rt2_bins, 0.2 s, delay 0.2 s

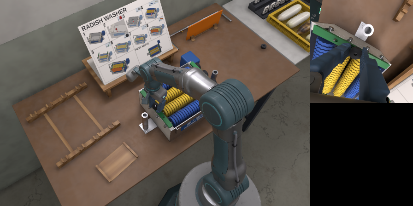R 472 78 147, -1 -1 -100, 93 38 -1, 29. Base. Camera -78 342 1172, 46 -23 -86, -44 -90 0

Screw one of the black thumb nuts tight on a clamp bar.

0 127 123 128 129 129 40 179 128 128 128
